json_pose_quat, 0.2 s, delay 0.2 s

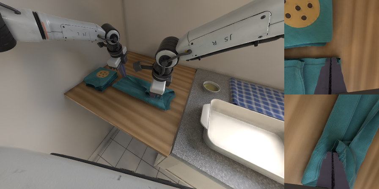R 472 27 38, 25 12 -96, 97 -4 25, 2. L 614 231 26, 26 0 -97, 96 -13 26, 2. Base. Head 12 49. Camera 147 16 403, 65 13 -75, 20 -98 0
{"right": {"position": [0.472, 0.027, 0.038], "rotation": [0.045, 0.708, 0.692, 0.133], "gripper": 0.002}, "left": {"position": [0.614, 0.231, 0.026], "rotation": [0.085, 0.746, 0.653, 0.099], "gripper": 0.002}, "base": [0.000, 0.000, 0.000], "head": [0.202, 0.849]}

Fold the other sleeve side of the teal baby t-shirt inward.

{"right": {"gripper": 0.032}, "left": {"rotation": [0.086, 0.745, 0.654, 0.100], "gripper": 0.030}}
